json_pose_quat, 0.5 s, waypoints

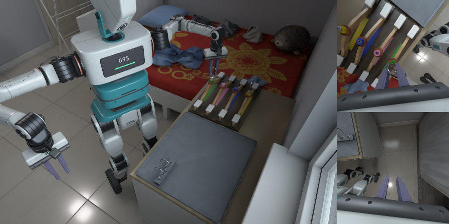R 397 -404 1028, 0 0 -100, 17 -99 0, 26. L 151 547 942, 0 0 -100, -38 -92 0, 22. Base. Camera 988 -308 1772, -60 38 -70, 55 84 -2
{"right": {"position": [0.397, -0.404, 1.028], "rotation": [0.001, -0.996, -0.086, 0.001], "gripper": 0.026}, "left": {"position": [0.151, 0.547, 0.942], "rotation": [0.001, -0.981, 0.194, 0.000], "gripper": 0.022}, "base": [0.000, 0.000, 0.000]}

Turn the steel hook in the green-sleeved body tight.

{"right": {"position": [0.398, -0.404, 1.028]}, "left": {"position": [0.152, 0.547, 0.942], "rotation": [0.000, -0.748, 0.663, -0.001], "gripper": 0.000}}
